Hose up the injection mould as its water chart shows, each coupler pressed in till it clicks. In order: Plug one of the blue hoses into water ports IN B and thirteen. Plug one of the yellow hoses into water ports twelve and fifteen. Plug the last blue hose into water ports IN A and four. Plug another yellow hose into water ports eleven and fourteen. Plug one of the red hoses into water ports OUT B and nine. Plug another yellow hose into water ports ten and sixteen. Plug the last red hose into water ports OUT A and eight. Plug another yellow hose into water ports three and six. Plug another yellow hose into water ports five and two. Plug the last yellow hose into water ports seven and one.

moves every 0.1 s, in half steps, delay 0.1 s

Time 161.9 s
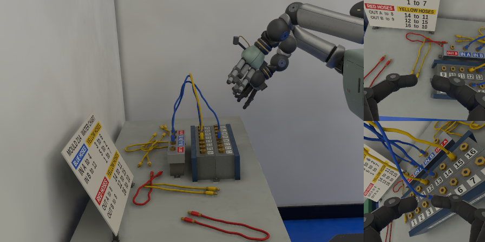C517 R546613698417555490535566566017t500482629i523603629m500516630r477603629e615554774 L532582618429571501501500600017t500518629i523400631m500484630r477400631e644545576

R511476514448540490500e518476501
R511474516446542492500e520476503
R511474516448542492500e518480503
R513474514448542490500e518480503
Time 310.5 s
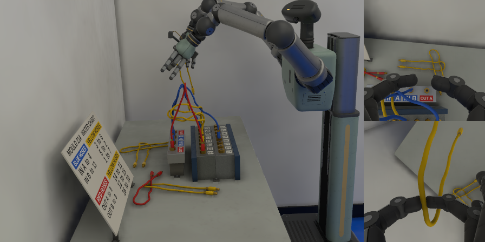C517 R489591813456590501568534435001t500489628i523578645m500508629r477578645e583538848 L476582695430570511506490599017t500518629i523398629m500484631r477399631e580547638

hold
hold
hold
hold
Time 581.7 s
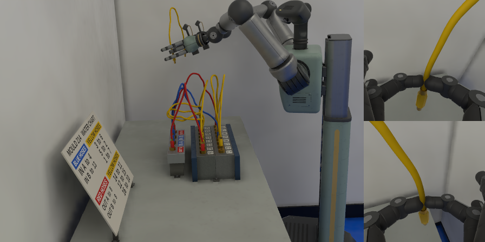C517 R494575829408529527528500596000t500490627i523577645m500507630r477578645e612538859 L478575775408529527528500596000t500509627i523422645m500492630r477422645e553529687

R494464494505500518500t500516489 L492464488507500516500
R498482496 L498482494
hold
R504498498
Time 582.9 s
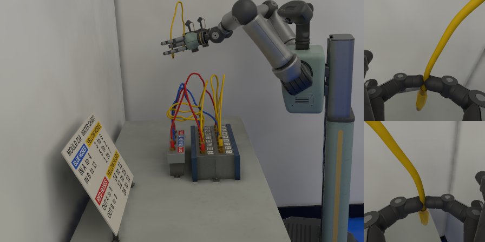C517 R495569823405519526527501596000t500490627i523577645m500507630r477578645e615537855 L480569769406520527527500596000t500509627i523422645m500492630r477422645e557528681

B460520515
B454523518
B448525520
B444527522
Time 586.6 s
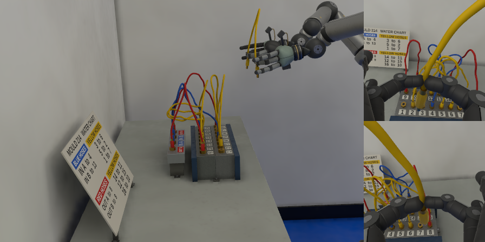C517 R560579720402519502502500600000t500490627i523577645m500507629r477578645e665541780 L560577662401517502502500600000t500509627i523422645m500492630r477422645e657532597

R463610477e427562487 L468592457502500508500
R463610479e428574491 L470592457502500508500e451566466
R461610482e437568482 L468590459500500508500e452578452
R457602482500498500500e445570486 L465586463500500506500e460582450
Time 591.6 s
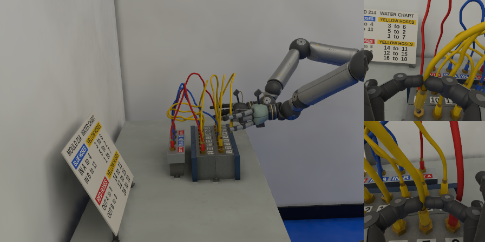C517 R525641711402520502502500600000t500490628i523577645m500507629r477578645e633580766 L534622646400507502502500600000t500509627i523422645m500492630r477422645e636567583

R502528504e496526502
R502530504e496524500
R502536502e494526496
R502542502e494522492
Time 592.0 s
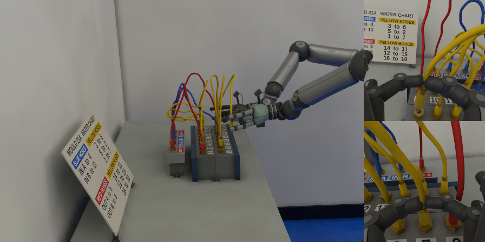C517 R525643712402520502502500600000t500490627i523577645m500507629r477578645e632583767 L534622645400507502502500600000t500509627i523422645m500492630r477422645e636567583

R502538502
hold
hold
R506516502t500515491i500503499m500477483r500502499
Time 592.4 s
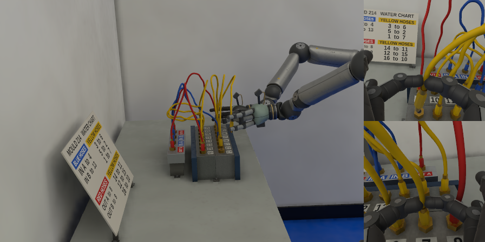C517 R524644712402519502502501600000t500490627i523577645m500507629r477578645e632585767 L534622645400507502502500600000t500509627i523422645m500492630r477422645e636567583

R506500502t500507496i500511494m500488492r500512494
R504500502t500498500i500518490m500502499r500514492
R508500502t500495501i500516490m500508501r500517490
R524500501500500500500t500494501i500513491m500508501r500513491
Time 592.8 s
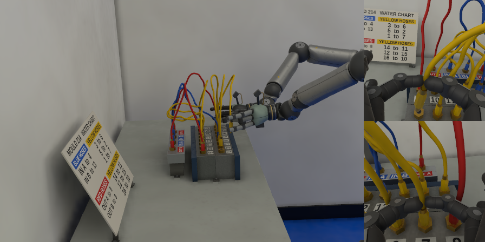C517 R524643712402521502502500600001t500489628i523587640m500508630r477587641e633584768 L534623646400507502502500600000t500509627i523422645m500492630r477422645e636567583

R538498502500498496500t500498501i500509492m500504501r500511491
R542482500502492488500t500497500m500504500
R542472498503488480500t500497500
R542462500503484474500i500502499m500502500r500502498
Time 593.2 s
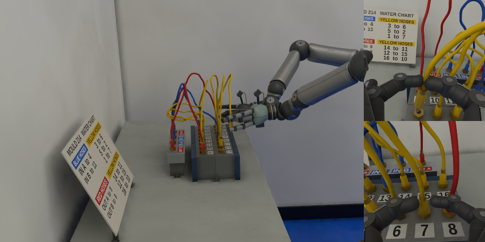C517 R531643712403525499499500600013t500484629i523601630m500515631r477599632e635581772 L534622646400507502502500600000t500509627i523422645m500492630r477422645e636567583

R542458500501482470500i500500501r500502498 L498500500
R544446498501486472500i500500501 L480504501e488518508
R548434498501492474500 L460510502e482532513
R552416494501502478500r500505495 L452530500e477536525
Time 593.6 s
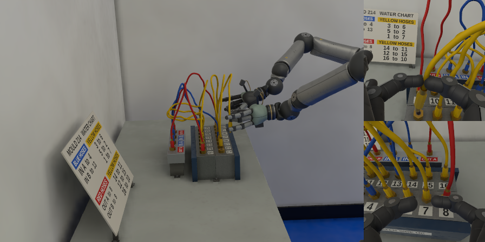C517 R540634712411544489487499599017t500482628i523603629m500516630r477597634e642573781 L532623646400507502502500600000t500509627i523422645m500492630r477422645e635568584

R554404494499512484500i500501499 L454546500e475538533
R552400492500518488500 L462546500e477542529
R546412492502518492500i500502498 L474536499e483544517
R534428493502516494500 L486520499e490530506
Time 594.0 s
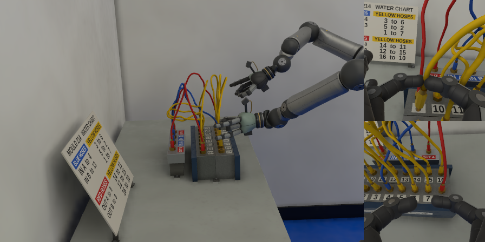C517 R552615711417555494493501600017t500482629i523601631m500516631r477598633e647560779 L522631646400507502502500600000t500509627i523422645m500492630r477422645e631576589

R524450493502512496500
R512472498
hold
hold
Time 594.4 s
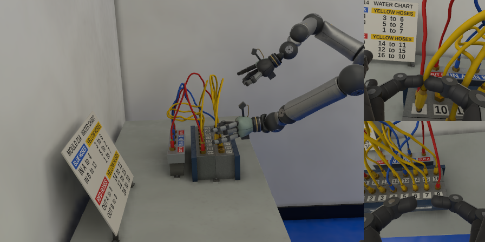C517 R557604710418557501501500600017t500482629i523601631m500516631r477598633e649552774 L520634646400507502502500600000t500509627i523422645m500492630r477422645e630579589

R502500500
hold
hold
R504498498
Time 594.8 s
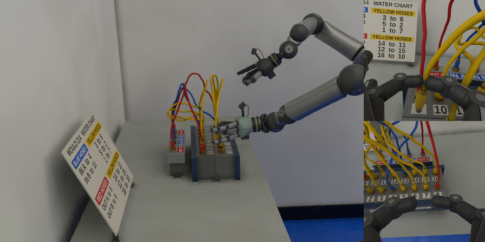C517 R557604711418557501502500600017t500482629i523601631m500516631r477598633e649552774 L520634646400507502502500600000t500509627i523422645m500492630r477422645e630579589

hold
R504498498
hold
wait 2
L512506502
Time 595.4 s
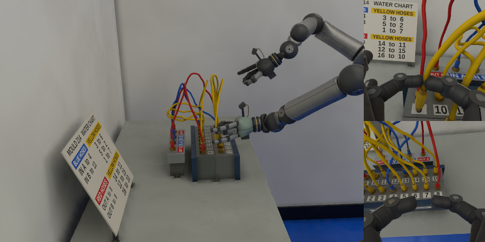C517 R557604710418557501502500600017t500482629i523601631m500516631r477598633e649552774 L520634646400507502502500600000t500509627i523422645m500492630r477422645e630579589

L522512501
L526514501
L524512501
L516508501
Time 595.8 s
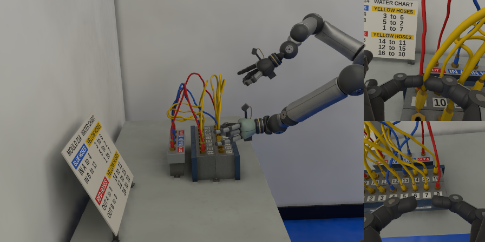C517 R557604710418557501502500600017t500482629i523601631m500516631r477598633e649552773 L523636646400507502502500600000t500509627i523422645m500492630r477422645e630579588

hold
hold
hold
hold
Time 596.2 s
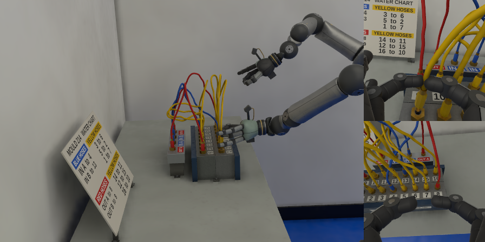C517 R557604710418557501502500600017t500482629i523601631m500516631r477598633e649552774 L525637646400507502502500600000t500509627i523422645m500492630r477422645e630579589

hold
hold
L504502500
L502508502
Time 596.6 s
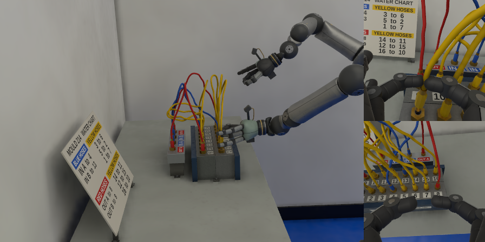C517 R557604710418557501502500600017t500482629i523601631m500516631r477598633e649552774 L525637646400507502502500600000t500509627i523422645m500492630r477422645e630579589

L500512502
L496510500
L496510498
L498510498
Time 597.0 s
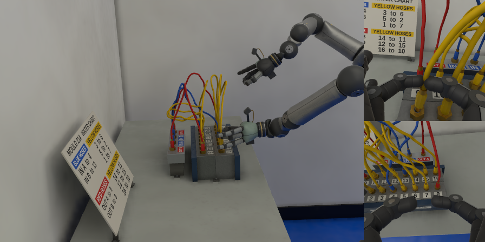C517 R557604710418557501502500600017t500482629i523601631m500516631r477598633e649552773 L524640647400507502502500600000t500509627i523422645m500492630r477422645e629580590

L502510494
L506510490
L506510492
hold
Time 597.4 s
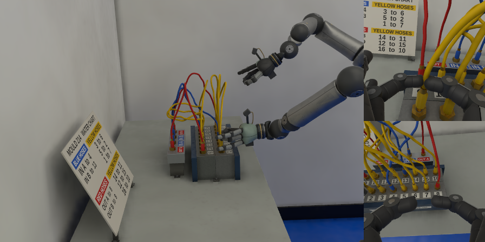C517 R557604710418557501502500600017t500482629i523601631m500516631r477598633e649552774 L524641646400507502502500600000t500509627i523422645m500492630r477422645e629581590

hold
hold
L506514496
L508520496
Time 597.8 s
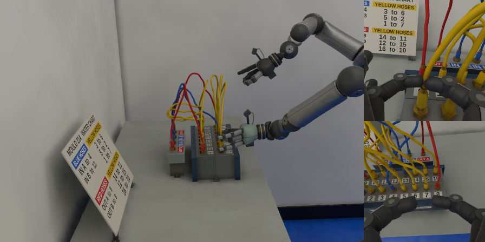C517 R557604710418557501502500600017t500482629i523601631m500516631r477598633e649552773 L524641645400507502502500600000t500509627i523422645m500492630r477422645e629581590

L508524498
L506528500
L504534500
L504540498
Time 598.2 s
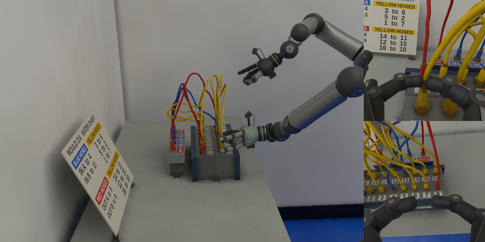C517 R558604710418557501502500600017t500482629i523601631m500516631r477598633e649552773 L525643645400506502502499600000t500509627i523422645m500492630r477422645e629582591

L504540496
hold
hold
L506516498t500485490
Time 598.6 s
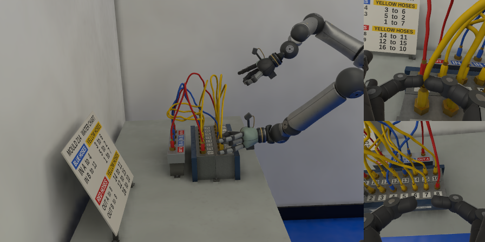C517 R558604710418557501502500600017t500482629i523601631m500516631r477598633e649552773 L524644645400505502502499600000t500509627i523422645m500492630r477422645e628583592

R498500498 L506500498t500489493i500493497m500520486r500494497
L506500498498500498500t500499498i500486493m500506495r500484491
L510502498t500506501i500482489m500495500r500482489
L526502497t500507501i500487491m500493500r500484489
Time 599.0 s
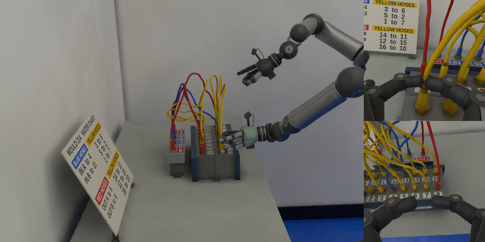C517 R557605710418557501502500600017t500482629i523601631m500516631r477598633e649552773 L524643645400507502502500600000t500510628i523416642m500492630r477416642e629582590

L540502494500502496500t500503502i500488491m500497500r500488491
L539488486497506486500t500503501m500496501
L537480475495508476500t500503500i500495496m500496500
L535474469495512470500t500503500e544492408
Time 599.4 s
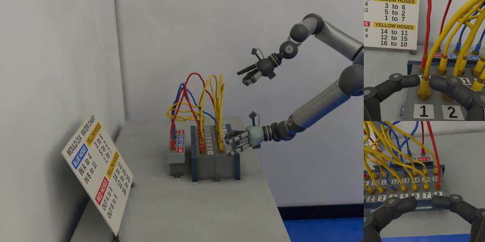C517 R557604710418557501501500600017t500482629i523601631m500516631r477598633e649552773 L531643643401512503504501600011t500515629i523399631m500487631r477398630e631578585

L535474465497516466500m500498500e550496408
L541474462497516464500e551482426
L553472470497512470500
L576474487499502482500
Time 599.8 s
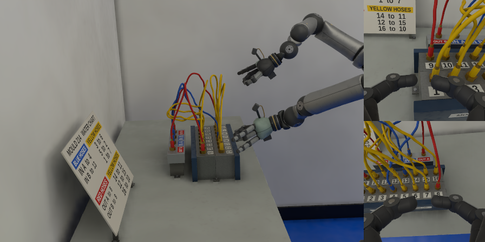C517 R557604710418557501501500600017t500482629i523601631m500516631r477598633e649552773 L538639636407536513514501599017t500518629i523398629m500483630r477397629e643575567

L592480504500492496500
L595486516500484508500
L589490522501480516500
L569494521503482516500
